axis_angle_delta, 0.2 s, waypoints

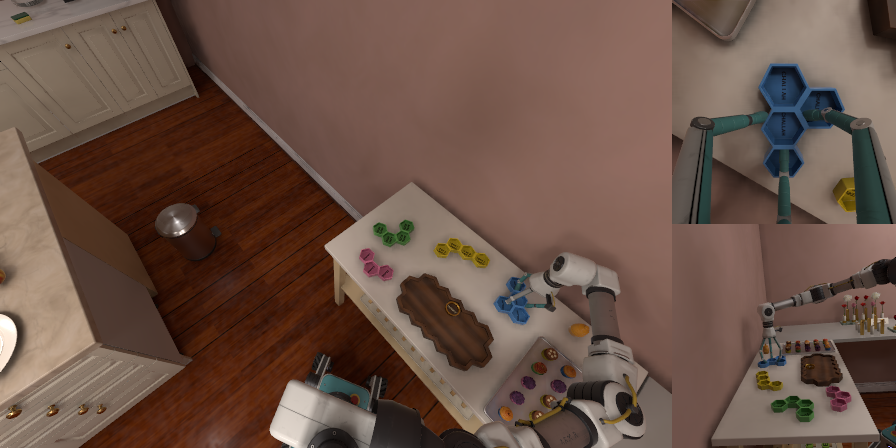R 596 -498 19, -1 0 -100, 38 93 0, 56, tips 0 -32 198, 31 18 199, -31 18 199. Base. Camera 62 12 1088, 48 19 -85, 35 -94 -1

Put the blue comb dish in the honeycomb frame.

position: -0.1 0.1 0.2; rotation: 0.39 -0.26 0.88 0.6; gripper: 4.2; thumb: 0.0 2.6 -0.7; index: -3.7 -2.2 -1.3; middle: 3.6 -2.1 -1.3
base: 0.0 -0.1 0.0
